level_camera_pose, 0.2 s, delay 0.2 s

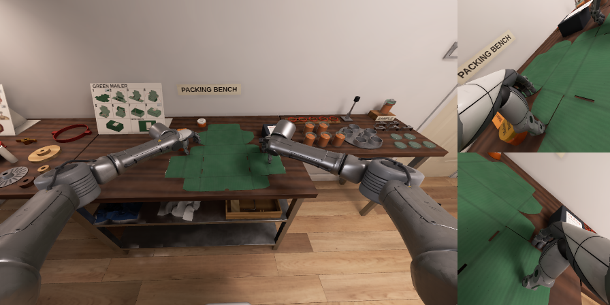R 199 585 639, 0 100 -8, -4 8 100, 75, tips 11 6 134, 25 97 136, 6 98 135, -11 98 131. L -198 578 700, 11 98 19, -50 22 -84, 72, tips 12 -8 135, 25 -96 135, 6 -97 135, -11 -97 131. Base. Camera 1384, 0 66 75, 100 0 0
R550646410500600492496508600075t500500500i500500500m500500500r500500500 L450645425511598519450522416072t500500500i500500500m500500500r500500500 B500500500

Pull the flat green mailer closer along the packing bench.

R550646395500600491497509600074 L451645411512597519450523417077t499505499i500499501m500499500
